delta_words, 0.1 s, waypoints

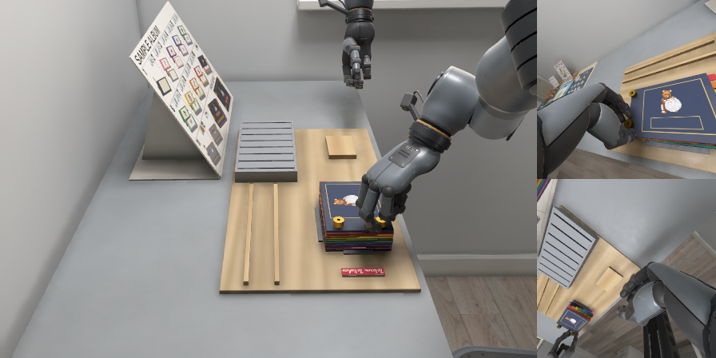R 189 432 1131, -1 26 -97, 1 97 26, 15, tips 17 31 124, 25 63 125, 6 62 125, -13 40 66. L 177 511 702, -1 100 0, 85 0 52, 21, tips 17 -28 123, 25 -65 125, 6 -66 124, -13 -40 66. Base. Camera 582, -1 53 85, 100 1 0

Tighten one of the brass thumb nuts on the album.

R tipaway 0 open 1t500500500i500500500m500500500r500500500 L down 1 tipaway 0 open 1t500500500i500500500m500499500r500500500 B500500500
